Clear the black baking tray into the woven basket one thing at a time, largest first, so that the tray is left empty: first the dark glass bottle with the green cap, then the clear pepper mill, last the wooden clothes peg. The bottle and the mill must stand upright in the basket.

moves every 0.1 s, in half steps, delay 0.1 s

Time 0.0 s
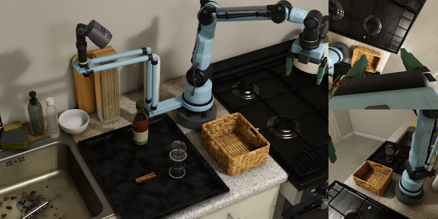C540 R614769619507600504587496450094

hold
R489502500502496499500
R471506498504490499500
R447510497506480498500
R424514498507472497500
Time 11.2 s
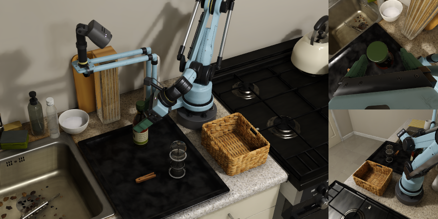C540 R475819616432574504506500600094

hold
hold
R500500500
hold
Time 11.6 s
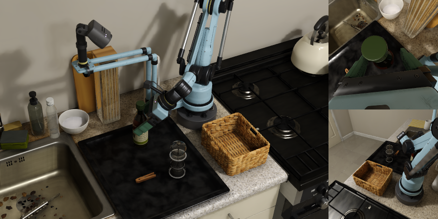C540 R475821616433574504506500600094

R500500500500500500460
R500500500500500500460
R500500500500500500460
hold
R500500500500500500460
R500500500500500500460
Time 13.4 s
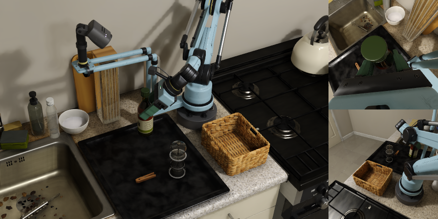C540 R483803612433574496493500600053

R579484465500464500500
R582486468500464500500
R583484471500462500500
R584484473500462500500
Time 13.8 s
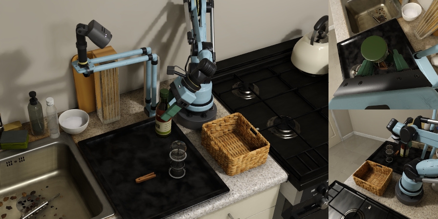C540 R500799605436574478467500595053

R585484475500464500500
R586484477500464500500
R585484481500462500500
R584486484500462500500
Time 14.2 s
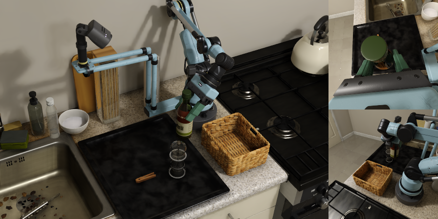C540 R518796600444574461443500582053

R585486486500464500500
R585490486500464500500
R580496486499462498500
R580504486499462498500
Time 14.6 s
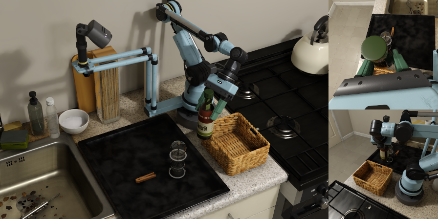C540 R536793597457574448423500563053

R578508484500464500500
R574508486500466500500
R568508488500466500500
R555508493500472500500
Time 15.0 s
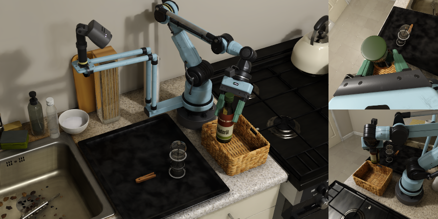C540 R553795594472574438409500541053

R537506496500482500500
R519502499500492500500
hold
R502498499
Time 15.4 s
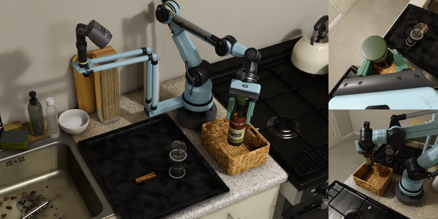C540 R559796593479574436405500530053

hold
hold
R500508500
R500520500
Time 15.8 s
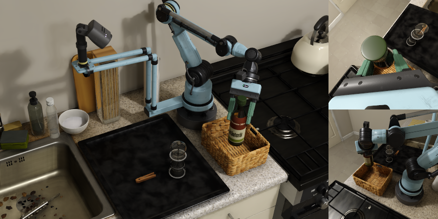C540 R559797593479574436405500530053

R500534500500498500500
R500546500
R502556499
R502560499
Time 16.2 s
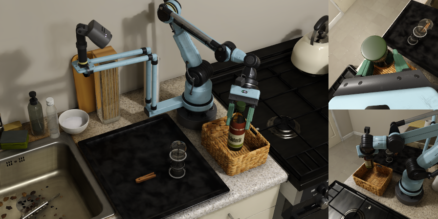C540 R559805592480574435404500530053

R500558500
R500552500
R501540502
R501528502
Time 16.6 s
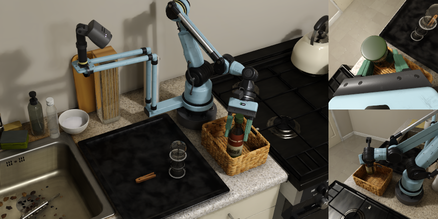C540 R559818592480573435404500529053

R501518502
R500510500500500500513
R500504500
R500502500
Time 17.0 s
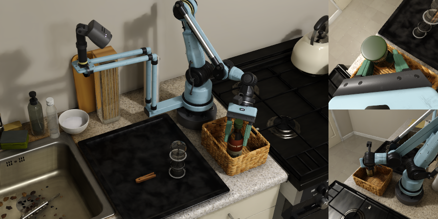C540 R559821592480574435404500529053

hold
hold
hold
hold
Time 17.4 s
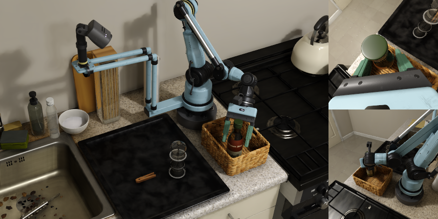C540 R559821592480574435404500529066

hold
R501490504
R503476507
R503462512
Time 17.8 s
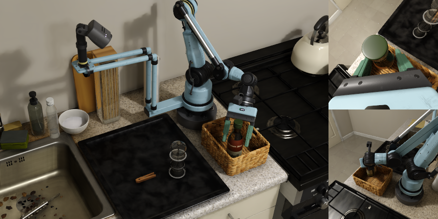C540 R560820593480574435404500529066

R501452508502502499500
R493446494502504499500
R486444475502506499500
R475448454502508499500
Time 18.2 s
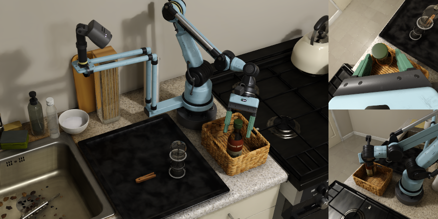C540 R559809593479575437405500531066

R465454439502510499522
R451464442502512499500
R439474453502510499527
R424488472502510499500
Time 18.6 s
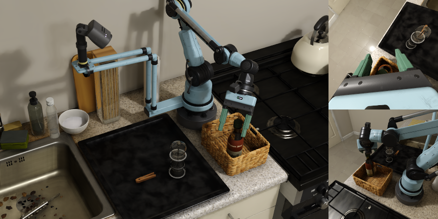C540 R550800581475576440408500539066

R413502493502510499500
R405510510502510499500
R401514517502510499500
R407516520502510499500
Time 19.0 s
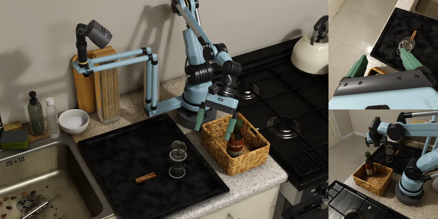C540 R531800580472578444411500545093

R417514520502508499500
R434510518503506501500
R451508513501506502500
R477504507
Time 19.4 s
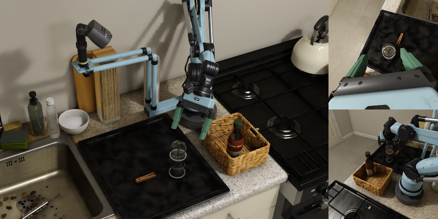C540 R515803584470579447413500550093

R493502503
hold
hold
R499512496
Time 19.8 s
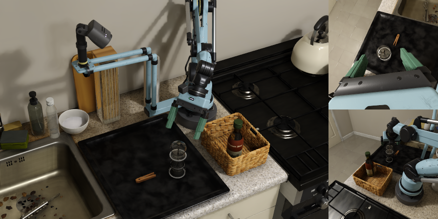C540 R513803585469579447414500551093

R497526493
R493542488
R492554484
R491562482
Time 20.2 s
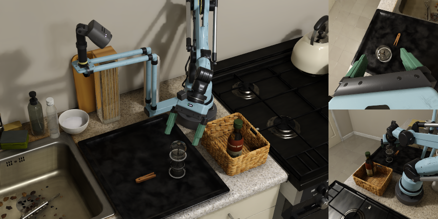C540 R512812582469579447414500551093

R492562484
R490558487
R493550488
R494534491
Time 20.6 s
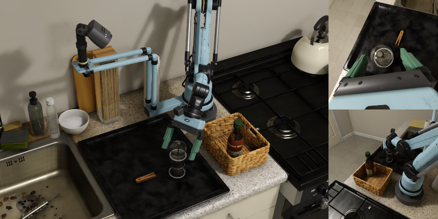C540 R510825579469578447414500551093

R496522495
hold
hold
hold
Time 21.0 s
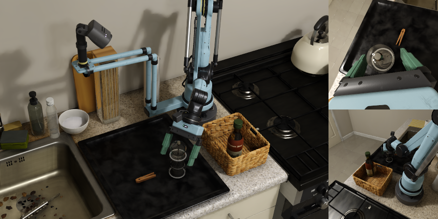C540 R509828578469579447414500551093

R502500499500500500460
R500500500500500500460
R500500500500500500460
R500500500500500500460
R500500500500500500460
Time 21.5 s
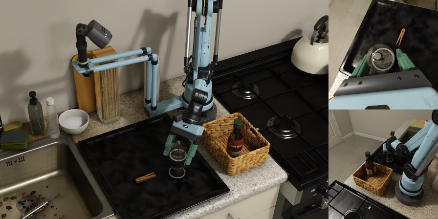C540 R509828578469579447414500551058

R500500500500500500460
R500500500500500500490
R500500500500500500490
R500494500500500500490
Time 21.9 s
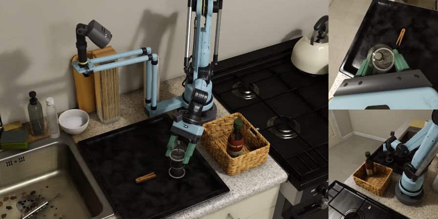C540 R509828578469579447414500551055

R500482500
R500464500
R500448500
R503438503500500500500
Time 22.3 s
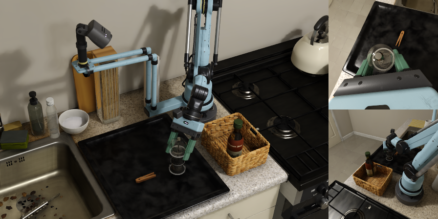C540 R509820578469579447414500551055

R509436507500502500500
R524444516500504500500
R541454529500506500500
R560466543500510500500
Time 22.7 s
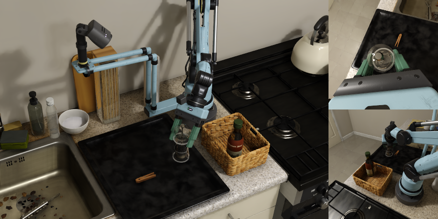C540 R515808582467579448415500553055

R573476553500514500500
R577482560500514500500
R576484562499514498500
R574484563499514498500
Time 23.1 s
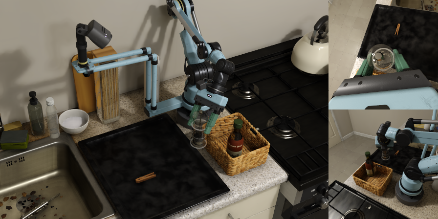C540 R531803595462579451421500561055

R578482566502514499500
R578482568502514499500
R576486567502516499500
R576490556502516499500
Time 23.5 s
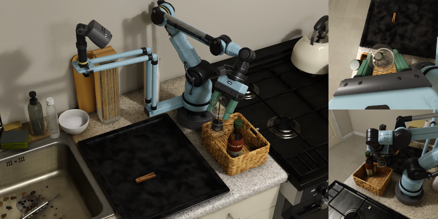C540 R547800609457579455428500569055

R576498535502516499500
R574506507502518499500
R569514479502518499500
R560520466500516500500
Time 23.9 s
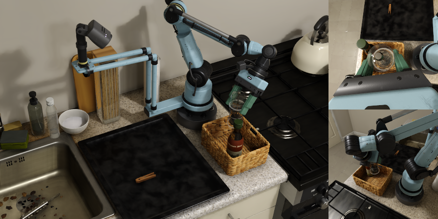C540 R563800611452579461437500578055

R545518467500510500500
R529512476500506500500
R513506489
hold
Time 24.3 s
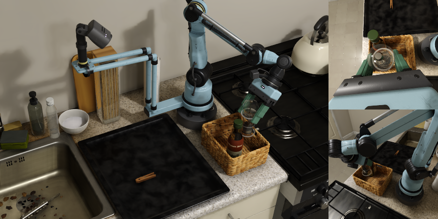C540 R569803606450579464442500581055

hold
R500508500
R500520500
R498536501
R498548501
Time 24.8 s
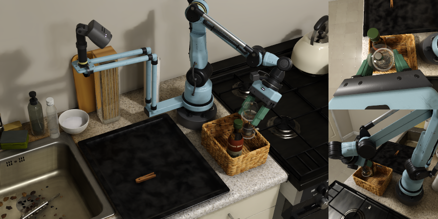C540 R569806606450579464442500581055

R500556500
R501558502
R501558502
R500552500
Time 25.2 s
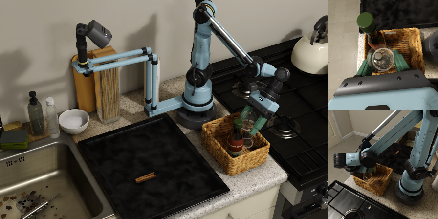C540 R569819606450578464442500581055

R500542500
R500528500
R503518501
R502510499500500500516
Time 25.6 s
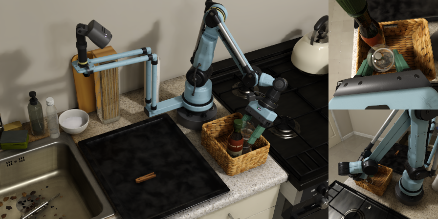C540 R569827606450579464442500581055

R500504500
hold
hold
hold
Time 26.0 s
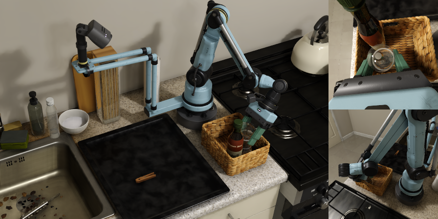C540 R569828606450578464442500581058

R500502500
hold
hold
R507490506
R515478511
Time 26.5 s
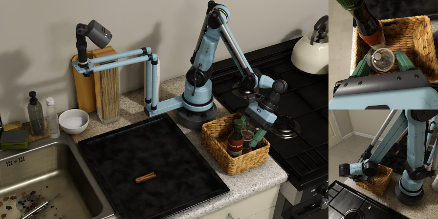C540 R569828606450579464442500581071

R526464518
R530454521
R524444516
R511438506500502500500
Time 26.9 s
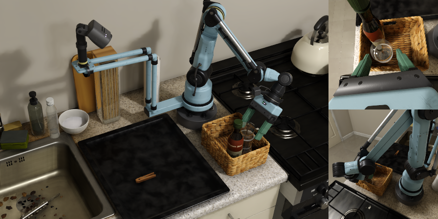C540 R575820610450579464442500581071

R491432488
R469428471500502500500
R454422460500502500500
R446422457500502500500
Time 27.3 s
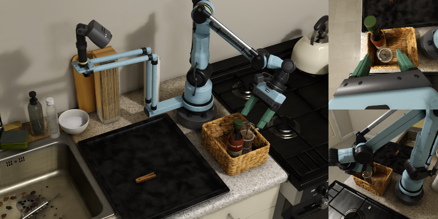C540 R571804607449579465443500582071

R441428454498504501500
R439438455498504501475
R431462456
R424490461498502501500
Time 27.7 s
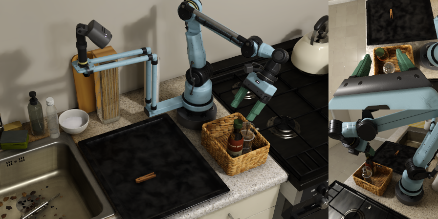C540 R559790597449579467445500584071

R417520464
R411540466499502503500
R410550469499504503500
R410552469
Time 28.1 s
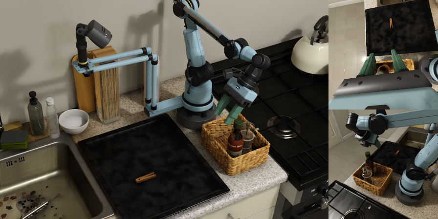C540 R540795590448579467447500585046

R408552469500502500500
R408552469500502500500
R408554469498504501500
R408552469
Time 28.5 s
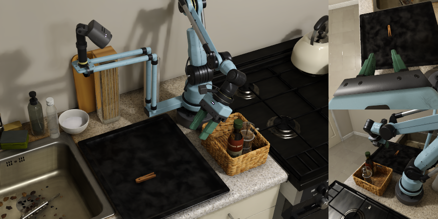C540 R521806583448579469448500586046

R409550471500502500500
R407552472500502500500
R407554470499502503500
R409552471499504503500
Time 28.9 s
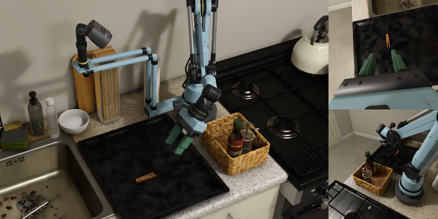C540 R501817577447579469450500587046

R414554474
R425554478500502500500
R444556483
R466554490
